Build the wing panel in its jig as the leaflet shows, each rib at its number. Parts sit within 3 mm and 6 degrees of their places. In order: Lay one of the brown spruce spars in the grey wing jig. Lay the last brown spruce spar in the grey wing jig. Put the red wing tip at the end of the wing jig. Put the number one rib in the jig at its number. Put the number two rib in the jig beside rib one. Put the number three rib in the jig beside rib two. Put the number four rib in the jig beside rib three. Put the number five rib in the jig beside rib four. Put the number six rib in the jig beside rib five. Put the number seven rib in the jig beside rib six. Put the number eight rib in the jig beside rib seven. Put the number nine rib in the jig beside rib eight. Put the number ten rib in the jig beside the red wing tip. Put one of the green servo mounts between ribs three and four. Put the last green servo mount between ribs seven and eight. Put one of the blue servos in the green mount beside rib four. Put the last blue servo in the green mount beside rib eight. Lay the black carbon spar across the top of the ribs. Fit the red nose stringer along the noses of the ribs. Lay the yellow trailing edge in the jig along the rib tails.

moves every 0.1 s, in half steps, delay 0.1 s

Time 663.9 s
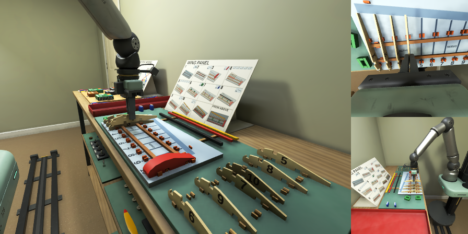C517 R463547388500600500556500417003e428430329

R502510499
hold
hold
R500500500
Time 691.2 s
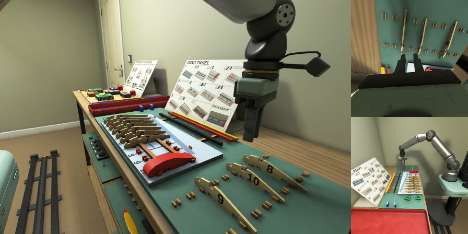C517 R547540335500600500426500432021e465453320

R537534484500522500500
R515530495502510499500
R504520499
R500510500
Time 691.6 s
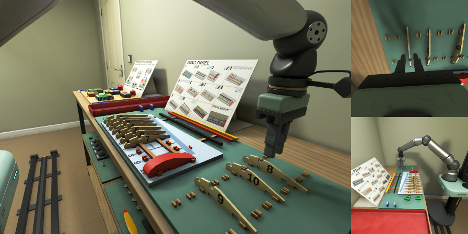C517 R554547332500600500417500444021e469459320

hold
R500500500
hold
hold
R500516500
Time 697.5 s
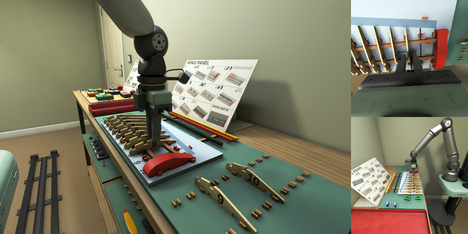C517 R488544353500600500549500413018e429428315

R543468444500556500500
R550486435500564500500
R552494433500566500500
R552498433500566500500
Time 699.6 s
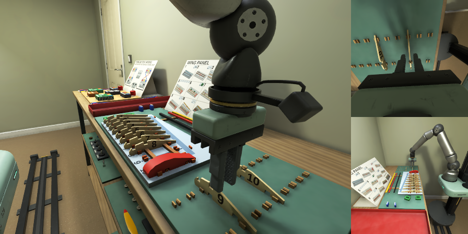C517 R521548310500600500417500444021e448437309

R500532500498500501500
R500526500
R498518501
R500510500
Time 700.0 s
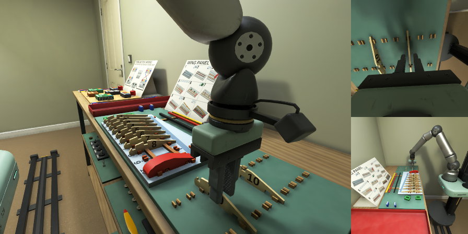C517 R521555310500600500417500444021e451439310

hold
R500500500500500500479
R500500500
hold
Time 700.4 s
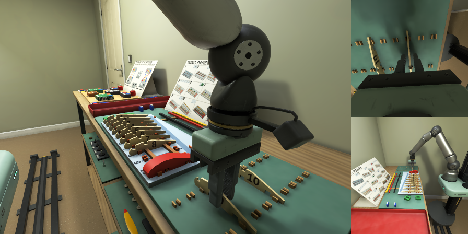C517 R521555310500600500417500444004e451440310

hold
R500498500
R500484500
R498462501
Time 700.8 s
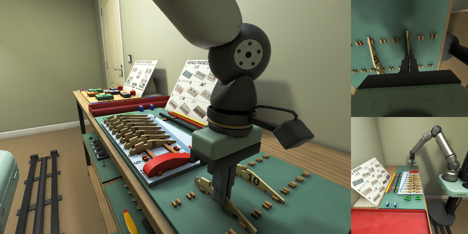C517 R521554310500600500417500444003e450439310

R497436503500496500500
R493422511500488500500
R478440530500464500500
R463466548500442500500
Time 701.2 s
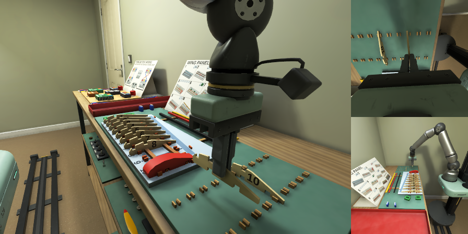C517 R518540313500600500426500433003e441434310

R457486554500434500500
R455494555501432502500
R457498556501432502500
R457500556500434500500
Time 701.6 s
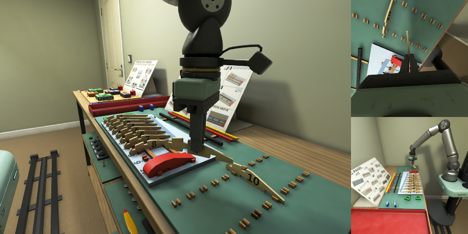C517 R509538325500600500470500405003e434430310

R457500556500434500500
R457500556500434500500
R457504554500436500500
R459506549500438500500
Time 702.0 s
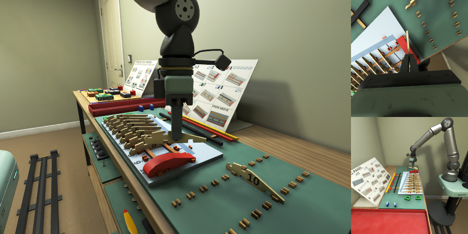C517 R499538338500600500521500402003e429428312

R467508542501448502500
R473514534501460502500
R481528527500470500500
R485540519500478500500
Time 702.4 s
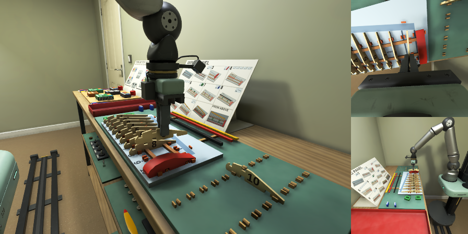C517 R493542345500600500552500414003e429428313

R493538511500488500500
R499530503e520508498
R499520498
R501508497
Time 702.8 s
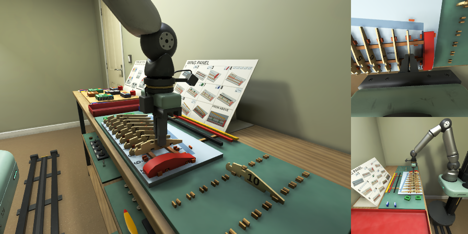C517 R492549347500600500556500417003e433430313

R500502500
hold
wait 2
R500506500
R500514500
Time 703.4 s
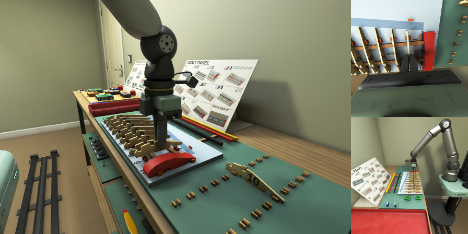C517 R492549347500600500556500417003e433430314

R500518500
R500516500
R500510500
hold
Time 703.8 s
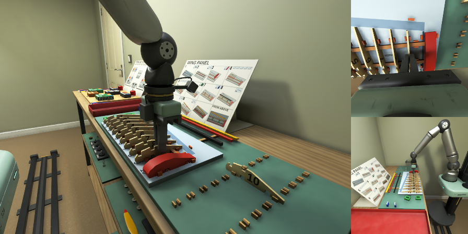C517 R492552347500600500556500417003e435431314

hold
R500500500
hold
hold
hold
R500500500500500500515
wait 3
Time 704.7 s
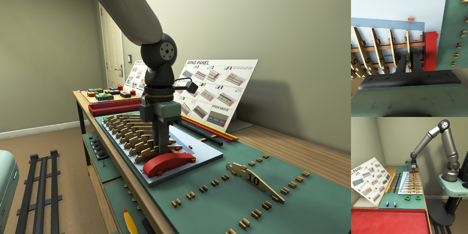C517 R492552347500600500556500417018e435431314

R500494500
R500480500
R508464498500506500500
R522450491500520500500
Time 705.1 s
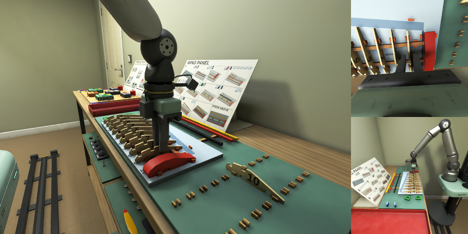C517 R492548347500600500554500416018e433430313

R539450483500536500503
R556466473500552500500
R567484468500562500500
R571494466500566500500
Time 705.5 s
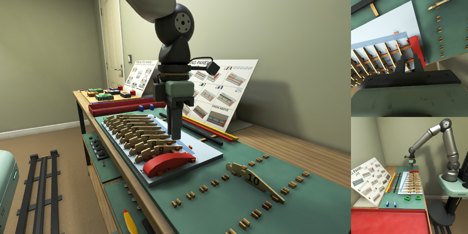C517 R504540341500600500520500402021e435430313

R569498467500566500500
R570500469500566500500
R570502469500566500500
R570502469500566500500
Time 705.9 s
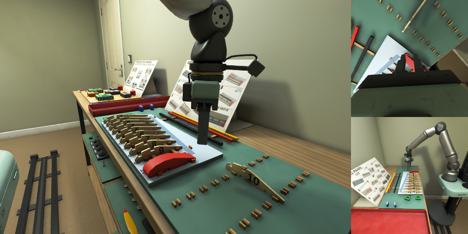C517 R520540334500600500469500405021e444436315

R569504467500564500500
R565506468499562498500
R558512473499556498500
R548520478500546500500
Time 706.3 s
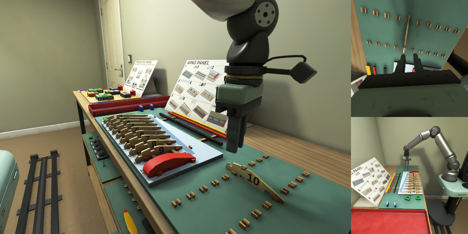C517 R534541327500600500428500430021e454443316

R539524483499534498500
R522526491499520498500
R507522496
R502516499
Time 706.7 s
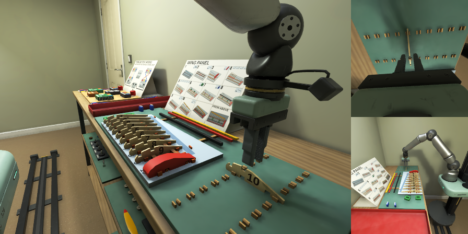C517 R540547325500600500417500444021e459448317

R500506500
R500502500500500500500
hold
hold
R498510501
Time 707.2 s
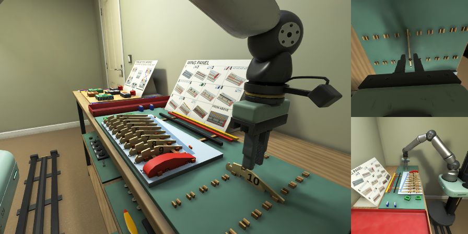C517 R540548325500600500417500444021e460448317

R498520501
R501520502
R500516500
R500510500
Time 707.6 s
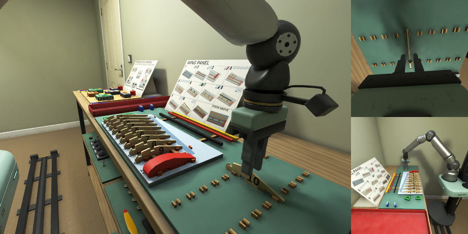C517 R540552325500600500417500444021e461449318

R500504500
hold
R500500500502500499479
hold
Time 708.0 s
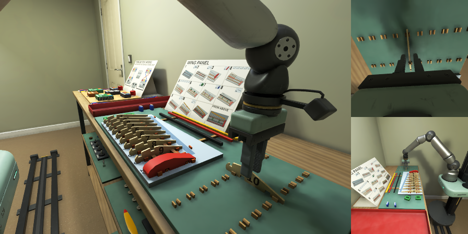C517 R540552325500600500417500444004e461449318

R500500500500500500500
hold
R500498500
R500482500
R498460501
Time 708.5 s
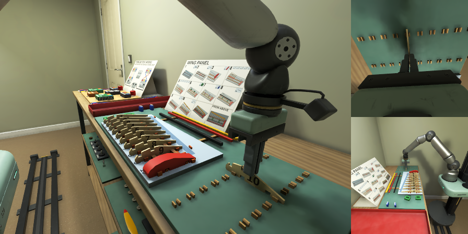C517 R540552325500600500417500444003e460449318

R492434502500492500500
R483420506500482500500
R461440510500460500500
R440470517498440501500
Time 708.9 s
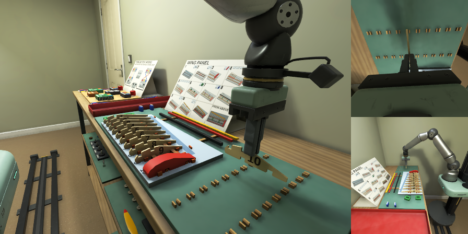C517 R536537326501600500424501435003e452441316

R433488520498432501500e451464480
R431494520501430502500
R430498518501430502500
R431500520500430500500
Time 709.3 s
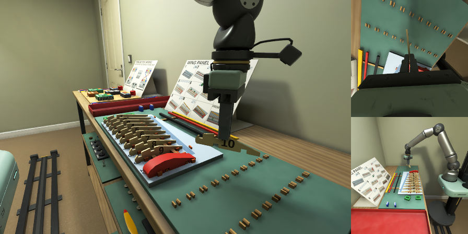C517 R522535330500600500467500405003e441434312

R431500520500430500500
R433502520498430501500
R440504517499438503500
R448506515501446502500
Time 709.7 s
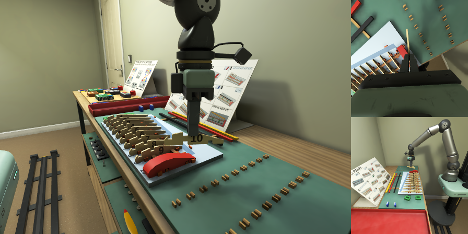C517 R506535335501600500521500402003e432429310

R456510512500454500500
R462514512500462500500
R473520509500474500500
R484524503501484502500
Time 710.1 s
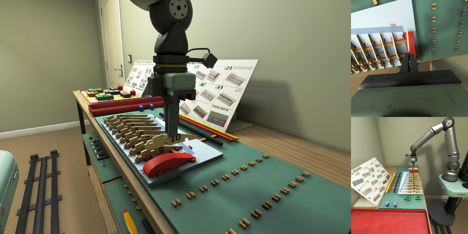C517 R497538337500600500552500414003e428427310

R492516502501492502500
R498508501
R500504500
hold
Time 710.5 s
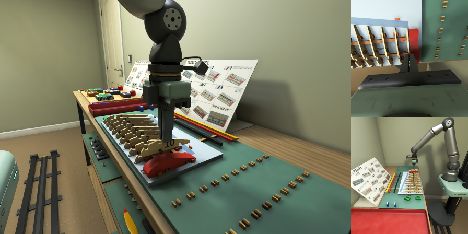C517 R495541338500600500556500417003e429428310

hold
hold
R500504500
R500510500
R500518500500502500500
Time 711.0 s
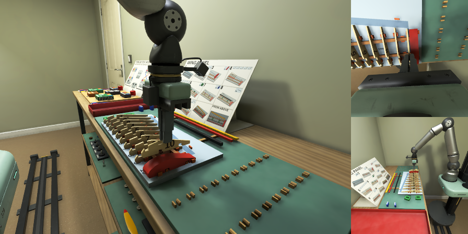C517 R495542338500600500556500417003e429428310

R500522500
R500522500
R500518500
R501514497
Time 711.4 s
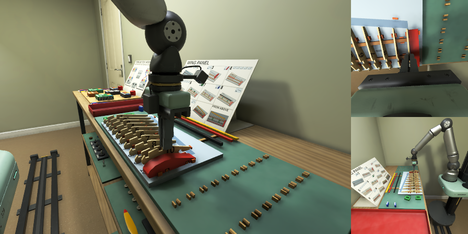C517 R495546338500600500555500417003e432429311

R501512497
R500508500
hold
hold
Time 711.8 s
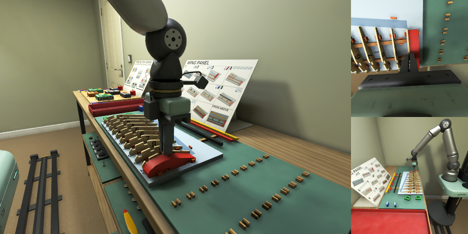C517 R496548337500600500555500417003e433430311

R500500500500500500510
R500500500500500500509
hold
hold
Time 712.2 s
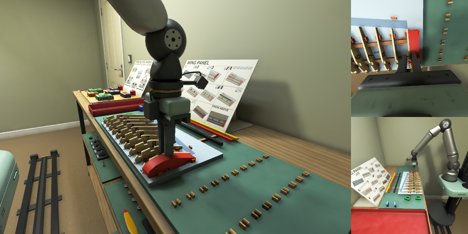C517 R496548337500600500555500417012e433430311

R500498500
R499484503
R494466508500504500500
R476458531500518500500
R456460558500532500540
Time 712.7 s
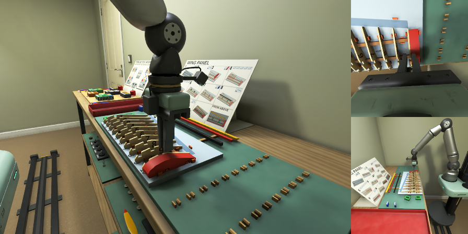C517 R494543339500600500552500415012e428428311

R439470579500540500540
R432482589500548500524
R430492594500550500500
R428498595501550502500
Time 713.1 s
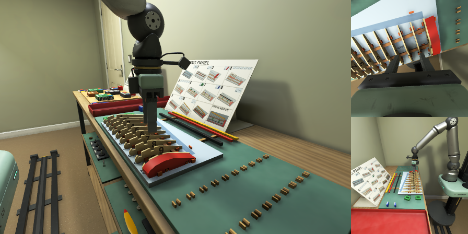C517 R481537357500600500522500402056e420425316

R427500593501552502500
R429500592500552500500
R430500594500552500500
R428502595502552499500
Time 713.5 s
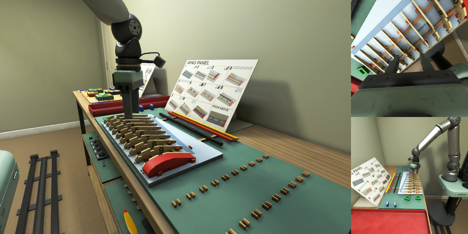C517 R464537378500600499483499402056e417426323

R428500595502550499500
R427500593501550502500
R430504594501552502500
R431506592502550499500
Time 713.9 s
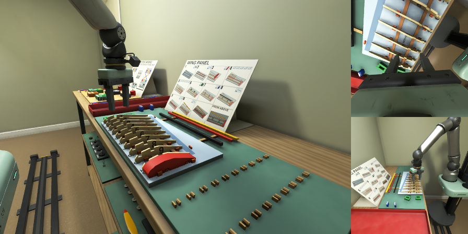C517 R448538399500600500446500416056e417428333

R438512581502544499500e502518550
R447520570500538500500
R459532555500530500500
R469542542502522499500
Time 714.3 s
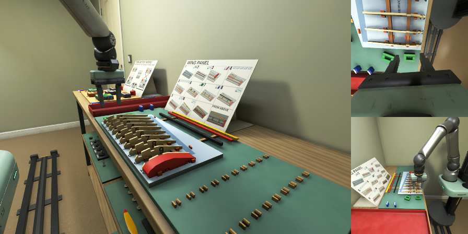C517 R435541416500600499422500437056e416433345

R486540521502512499500
R497532505
R499520498
R500510500
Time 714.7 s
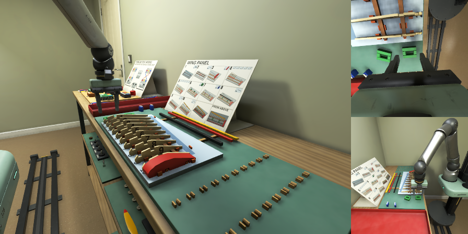C517 R432549420500600500417500444056e417436350

hold
hold
hold
R500512500
R500524500501500502500
